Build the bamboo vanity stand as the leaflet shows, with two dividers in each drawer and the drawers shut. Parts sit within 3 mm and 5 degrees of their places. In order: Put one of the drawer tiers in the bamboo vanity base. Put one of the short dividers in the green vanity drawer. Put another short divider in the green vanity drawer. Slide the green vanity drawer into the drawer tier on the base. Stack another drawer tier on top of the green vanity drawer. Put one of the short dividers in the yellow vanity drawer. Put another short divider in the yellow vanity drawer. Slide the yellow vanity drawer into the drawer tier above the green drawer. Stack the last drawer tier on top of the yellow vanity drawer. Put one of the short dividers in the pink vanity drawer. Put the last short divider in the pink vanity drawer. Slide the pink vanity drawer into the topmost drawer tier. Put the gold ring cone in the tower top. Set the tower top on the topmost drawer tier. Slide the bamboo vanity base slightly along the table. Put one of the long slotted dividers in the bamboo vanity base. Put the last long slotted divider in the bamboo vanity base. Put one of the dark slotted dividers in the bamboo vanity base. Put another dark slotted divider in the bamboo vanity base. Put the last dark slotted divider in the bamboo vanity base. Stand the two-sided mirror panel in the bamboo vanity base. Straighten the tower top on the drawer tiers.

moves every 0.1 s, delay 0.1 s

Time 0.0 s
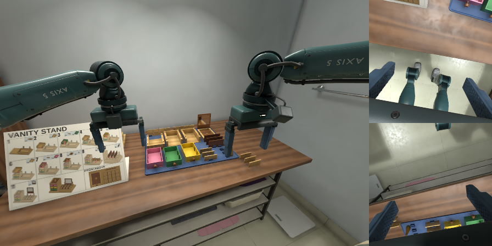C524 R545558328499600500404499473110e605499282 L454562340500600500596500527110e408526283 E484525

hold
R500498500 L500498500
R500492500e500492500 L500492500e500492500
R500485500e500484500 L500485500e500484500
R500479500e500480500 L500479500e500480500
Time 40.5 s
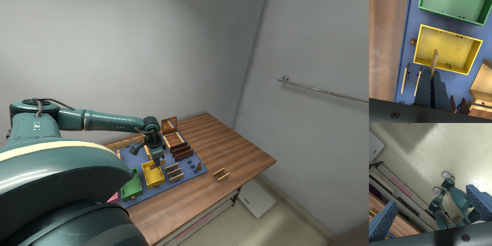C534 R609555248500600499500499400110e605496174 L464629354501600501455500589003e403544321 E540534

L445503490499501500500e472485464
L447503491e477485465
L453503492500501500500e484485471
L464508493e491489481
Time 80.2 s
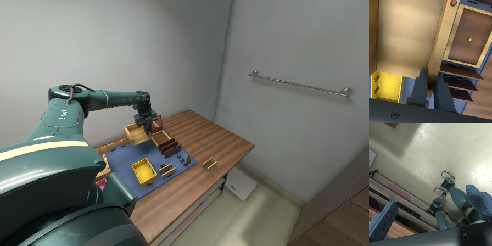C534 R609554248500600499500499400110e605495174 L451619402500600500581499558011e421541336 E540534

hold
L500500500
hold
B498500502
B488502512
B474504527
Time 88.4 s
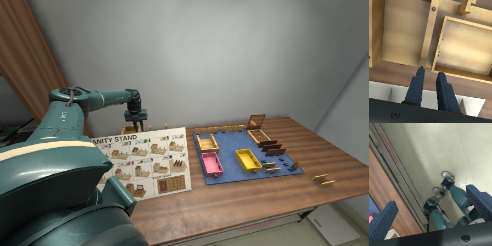C534 R609553248500600499500499400110e606495173 L438620407500600501599499517020e422544336 E540534

B521473455
L501499500 B519475457
B515482467
B508491482
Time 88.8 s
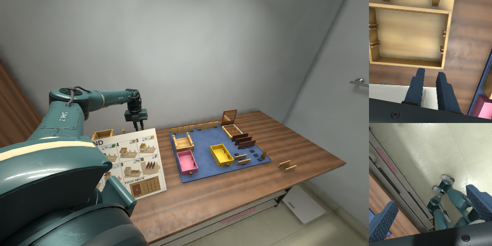C533 R609554248499600500500500400110e604495174 L437619408500600501599500517020e420544337 E540534

B506497490
B514498480
B527496463
B535494452
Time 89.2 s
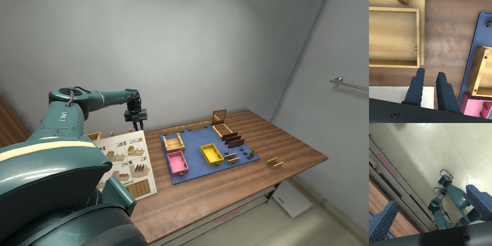C533 R609553248500600500500500400110e606495174 L438619408500600501599499517020e422544337 E540534

B535494452
B528495462
B515497480
hold
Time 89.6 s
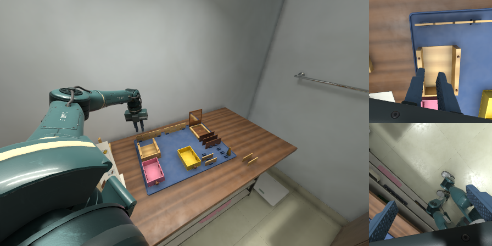C534 R609554248499600499500499400110e604495173 L437619407500600501599500517020e420544336 E540534

hold
hold
hold
hold
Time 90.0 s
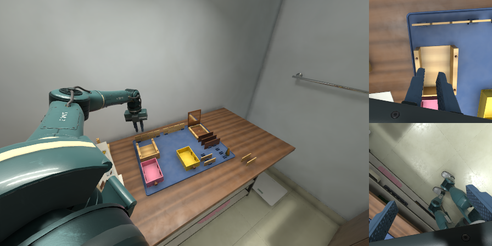C534 R609554248500600499500499400110e605495174 L437619407500600501599500517020e421544336 E540534

hold
hold
L511502497500494500500
L524505494500487500500
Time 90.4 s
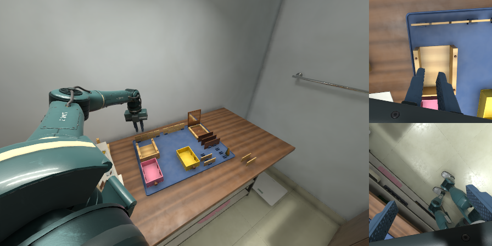C534 R609554248500600499500499400110e605495174 L439620407500600501598500520020e421544336 E540534

L539507491500479500500
L549509488500473500500
L555510487500470500500
L557510486500468500500
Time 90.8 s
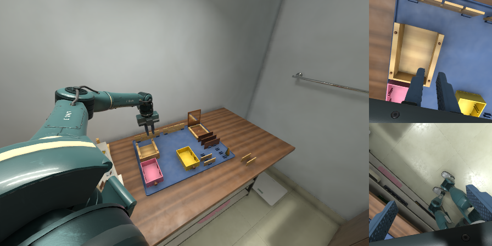C534 R609554248500600499500499400110e605495174 L459623402500600501583500555020e426544339 E540534

L558511486500467499500e525499512
L558511486500467499500e529498513
L558511486500467500500e533501512
L558511486500468500500e536502512
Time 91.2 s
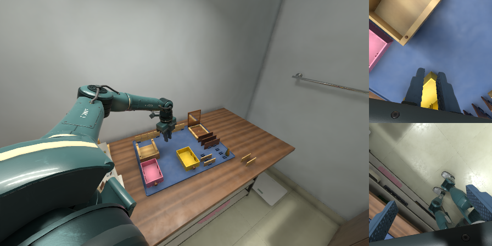C534 R609554248500600499500499400110e605495174 L485629396500600501547499588020e439544344 E540534

L558510486500468499500e540503510
L558509486500467499500e541504507
L558510486500467500500e546506505
L557511487500468500500e548508502
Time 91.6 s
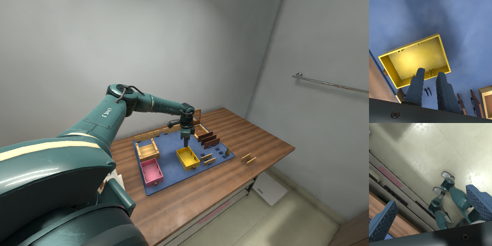C534 R609554248500600499500499400110e605495174 L511633389500600500499500600020e458545347 E540534

L554510487500469500500
L549510488500472500500
L535514492500480499500
L519520496500489499500
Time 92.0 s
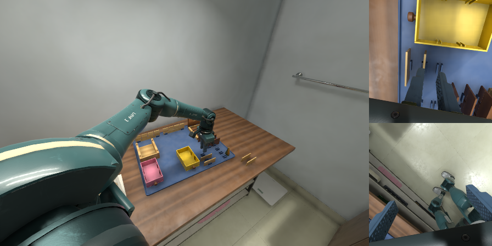C533 R609554248500600499500499400110e604495174 L532638384500600500460500592020e476550345 E540534

L508518499501495500500
L503512500
L500506500
hold
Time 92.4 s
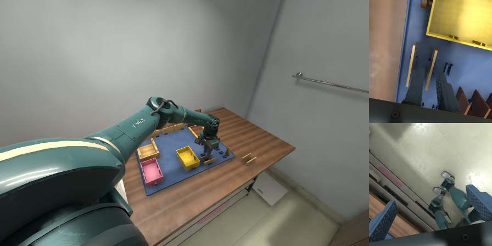C534 R609554248500600499500499400110e604495174 L534644383500600501456499590020e480554344 E540534

hold
hold
L500507501
L500514501
L500515500
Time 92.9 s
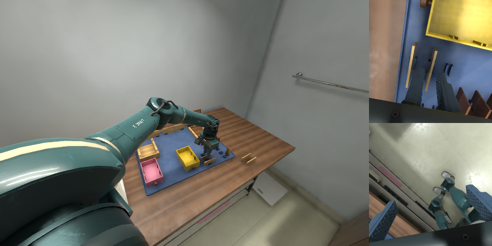C533 R609554248500600499500499400110e605495174 L534646384500600501456499590020e481557343 E540534

L500512501
L500507500
hold
hold
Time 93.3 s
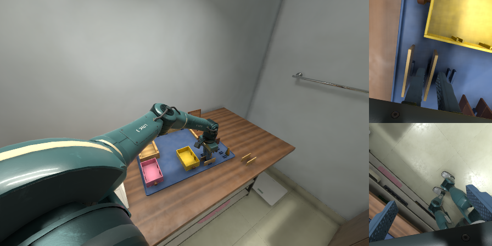C534 R609554248500600499500499400110e605495174 L534650384500600501456499590020e482559343 E540534

hold
L500500500500500500480
hold
hold
hold
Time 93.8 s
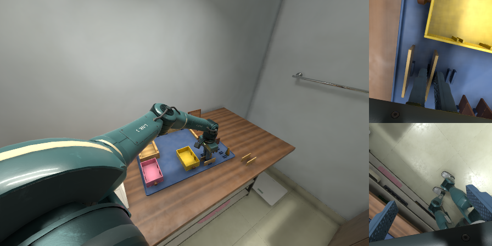C534 R609554248500600499500499400110e605495174 L534650384500600501456499590004e482559343 E540534

L500498500
L500489500
L499477501
L495463501
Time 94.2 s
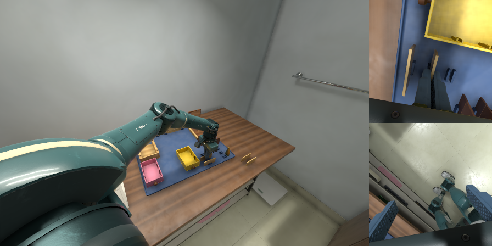C534 R609554248500600499500499400110e605495174 L534647384500600501456499590003e480555344 E540534

L486456502
L468468504499500500500
L451484506e454482505
L446494507e453488502
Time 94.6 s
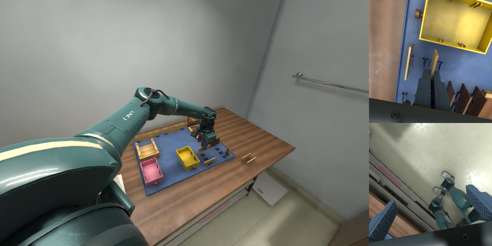C533 R609554248500600499500499400110e605495174 L521631386500600501456500590003e464544347 E540534

L450499506e458494499
L465508504e475501499
L481515503e491505499
L492516502
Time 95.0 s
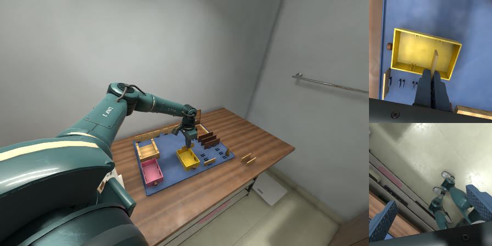C534 R609554248500600499500499400110e605495174 L505634388500600500457500590003e452544347 E540534

L497512501
L500507500
hold
hold
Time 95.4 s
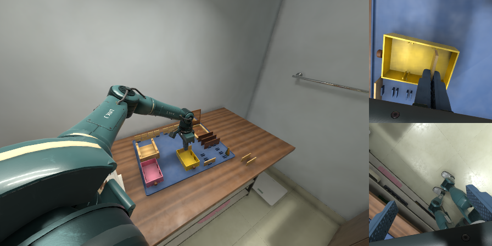C534 R609554248500600499500499400110e605495174 L504638388500600500456500590003e453546347 E540534

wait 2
L500502500
L500503500
L500503500
L501504500
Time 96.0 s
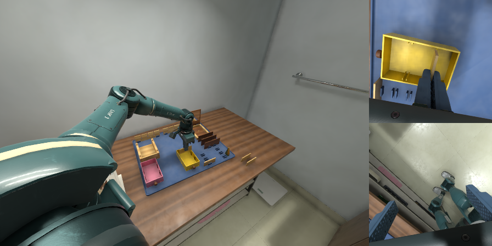C534 R609554248500600499500499400110e605495174 L504638388500600500456500590003e453546347 E540534

L501505500
L500505500
L500505500
L500505500
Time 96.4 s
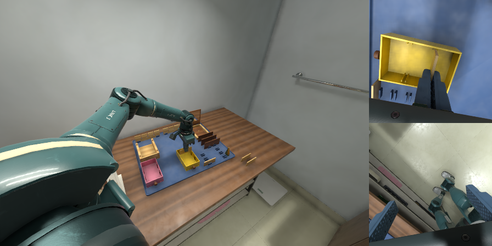C534 R609554248500600499500499400110e605495174 L504641388500600500456500590003e454548347 E540534

L500505500
L500505500
L500505500
L500505500
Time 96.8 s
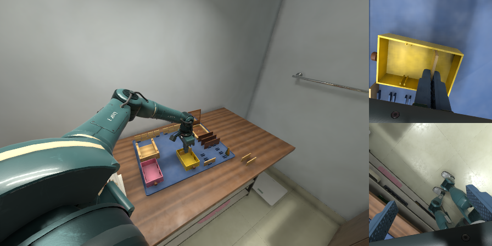C534 R609554248500600499500499400110e605495174 L504643388500600500456500590003e455549347 E540534

L500505500
L500505500
L500505500
L500505500
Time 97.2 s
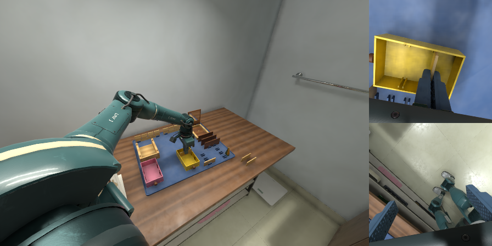C534 R609554248500600499500499400110e605495174 L504645388500600500456500590003e456550347 E540534

L500505500
L501505500
L500505500
L500505500
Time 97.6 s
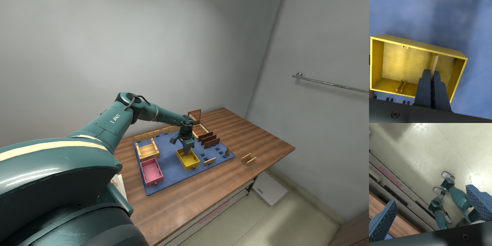C534 R609554248500600499500499400110e605495174 L504647388500600500456500590003e456552347 E540534

L500505500
L500504500
hold
hold
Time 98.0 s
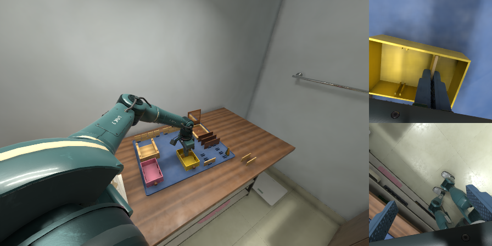C534 R609554248500600499500499400110e605495174 L504649388500600500457500590003e457553347 E540534

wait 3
L499501500
hold
hold
L499501500500500500517
hold
hold
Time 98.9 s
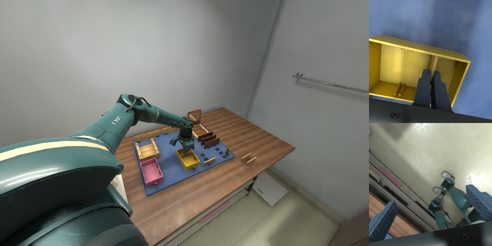C534 R609554248500600499500499400110e605495174 L504649388500600500457500590013e457553347 E540534

hold
hold
hold
L501494500
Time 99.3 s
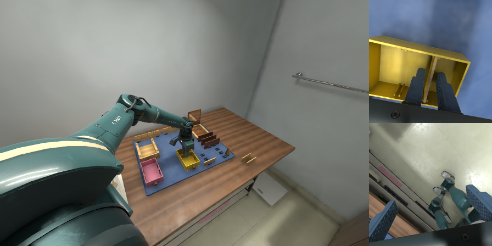C534 R609554248500600499500499400110e605495174 L504649388500600500457500590020e457553347 E540534

L501483500
L508475497
L523472491
L538478486
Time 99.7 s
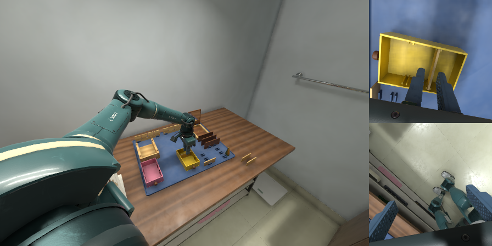C534 R609554248500600499500499400110e605495174 L509640386500600500456500590020e456547347 E540534

L550489483e533493500
L552497482
L550499482
L540504486
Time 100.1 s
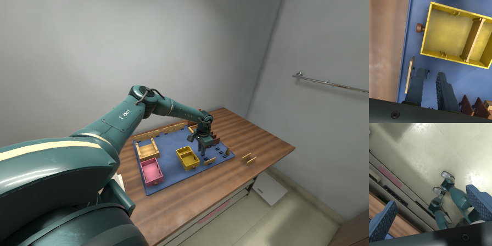C534 R609554248500600499500499400110e604495174 L531637378500600500456500590020e472546346 E540534

L525513491
L512517496
L504515499
L501509500
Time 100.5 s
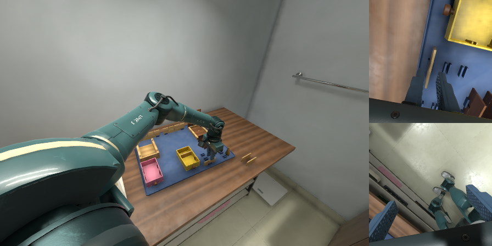C534 R609554248500600499500499400110e604495174 L538643376500600500456500590020e480551344 E540534

hold
hold
hold
L500507500
L500514500
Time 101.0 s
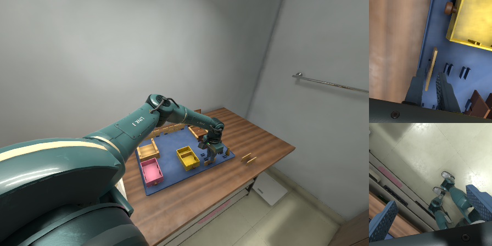C534 R609554248500600499500499400110e605495174 L538644376501600500456500590020e480553344 E540534

L500516500
L500512501
L500507500
hold
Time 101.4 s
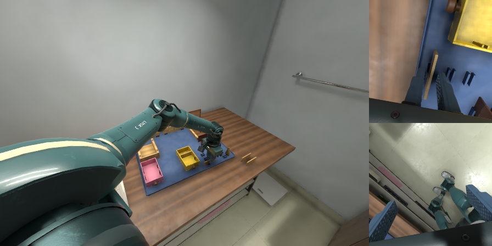C534 R609554248500600499500499400110e604495174 L538650376500600500457500590020e482556343 E540534

hold
hold
L500500500500500500480
hold
hold
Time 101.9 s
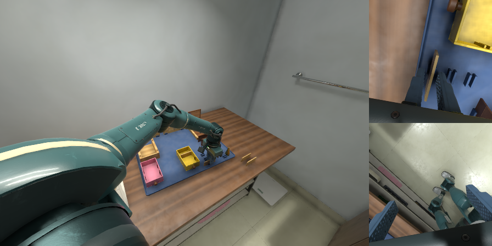C534 R609554248500600499500499400110e605495174 L538650376500600500457500590016e482556343 E540534

hold
hold
hold
L499494500
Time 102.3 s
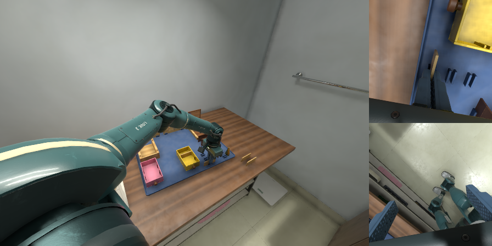C534 R609554248500600499500499400110e605495174 L538650376500600500457500590003e482556343 E540534

L499484500
L498470500
L493458501
L479461502
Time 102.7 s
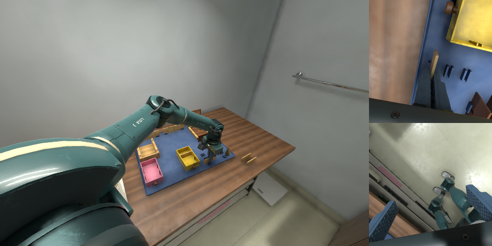C534 R609554248500600499500499400110e604495174 L537640376501600500457500590003e476548345 E540534

Re501500500 L459477503e458476506
L448490503
L448496503e451495500
L458503502e460505498
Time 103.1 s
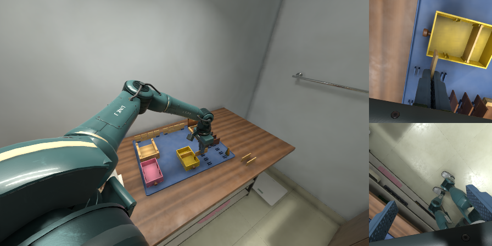C534 R609554248500600499500499400110e605496174 L519631377501600501457500590003e456541347 E540534

L473512502
L487516501
L496514501
L499509501
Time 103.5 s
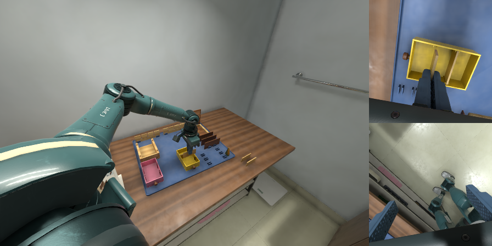C534 R609554248500600499500499400110e605496174 L509636378500600500457500590003e451545346 E540534

hold
hold
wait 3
L501499500
hold
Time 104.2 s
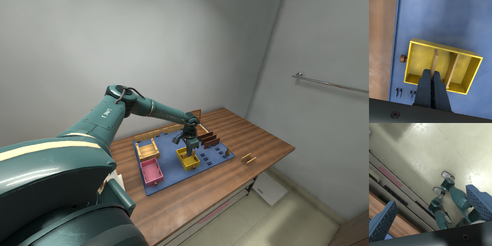C534 R609554248500600499500499400110e605496174 L509637378500600500457500590003e451545347 E540534

hold
hold
L500501500
L501502500
L501503500
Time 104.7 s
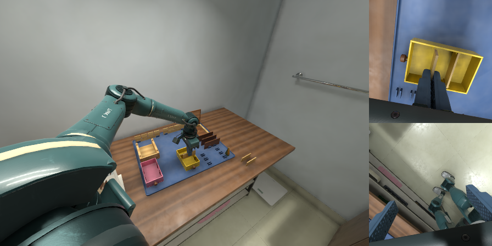C534 R609554248500600499500499400110e605496174 L509638378500600500457500590003e451545347 E540534

L500504500
L500504500
L500505500
L500505500
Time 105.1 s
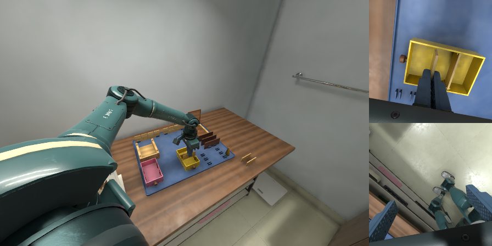C534 R609554248500600499500499400110e605496174 L509640378500600500457500590003e452546347 E540534

L500505500
L500505501
L500505500
L500505500
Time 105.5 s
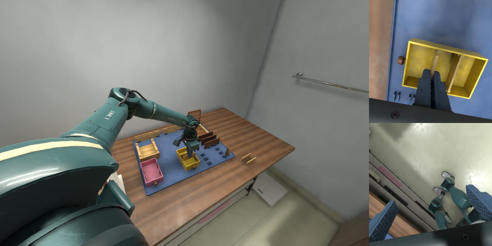C534 R609554248500600499500499400110e605496174 L509642378500600500456500590003e453547347 E540534

L500506500
L500506500
L500505500
L500505500
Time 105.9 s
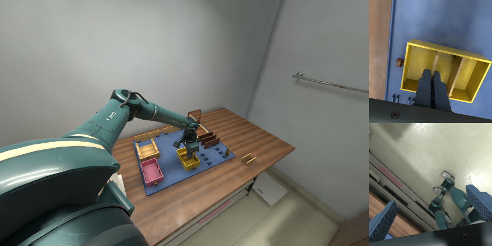C534 R609554248500600499500499400110e605496174 L509644378500600500456500590003e454549347 E540534

L500505500
L500505500
L500505500
L500505500
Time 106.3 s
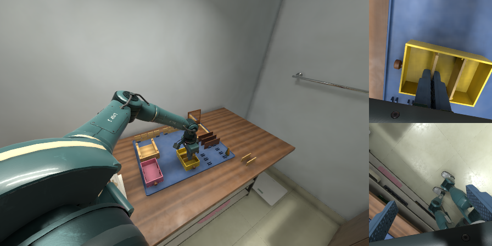C534 R609554248500600499500499400110e605496174 L509647378500600500457500590003e455550347 E540534

L500505500
L500505500
L500505500
L500504500
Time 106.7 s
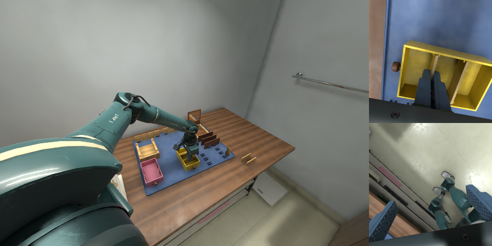C534 R609554248500600499500499400110e605496174 L509649378500600500457500590003e455551347 E540534

hold
hold
L500501500500500500517
hold
hold
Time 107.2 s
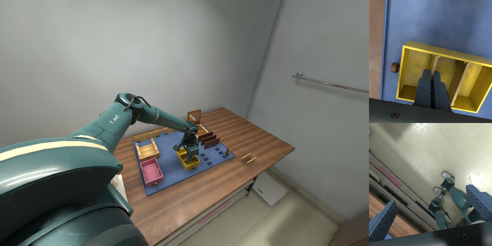C534 R609554248500600499500499400110e605496174 L509649378500600500457500590010e455552347 E540534

hold
L500498500
L500489500
L502479499
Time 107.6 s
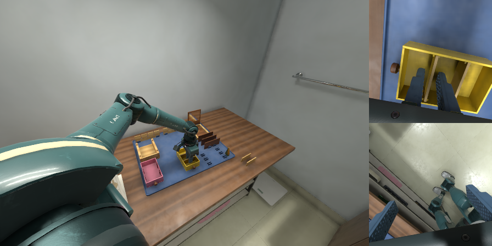C534 R609554248500600499500499400110e605496174 L509648378500600500457500590020e455551347 E540534

L512476492
L522480484
L523490484
L518500488
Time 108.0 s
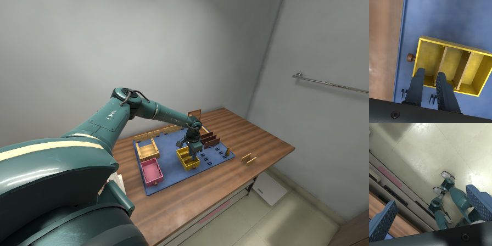C534 R609554248500600499500499400110e605496174 L516640374500600500457500590020e456547347 E540534

L510507493
L503509498
L500506500
L500502500
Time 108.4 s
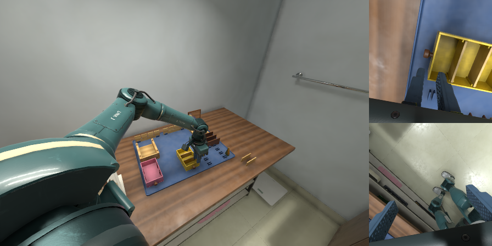C534 R609554248500600499500499400110e605496174 L519642371500600500456500590020e459548347 E540534

hold
hold
L500506500e504499500
L500512500e507503500
L500514500
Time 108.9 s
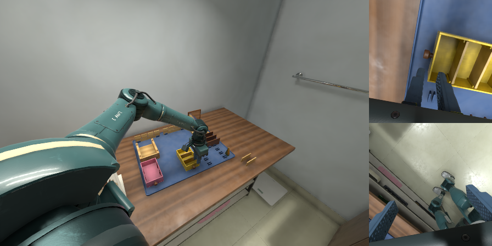C534 R609554248500600499500499400110e605495174 L519644371500600500457500590020e461549347 E540534

L500514500
L500513499
L500510500501500500500
L500506500
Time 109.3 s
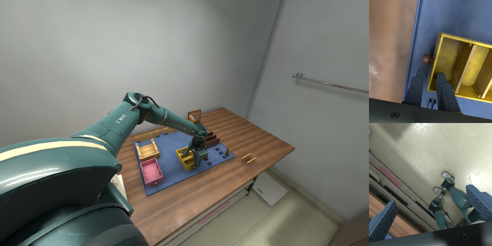C534 R609554248500600499500499400110e605496174 L519650371500600500457500590020e462552347 E540534

hold
L500500500
hold
L500500500500500500480
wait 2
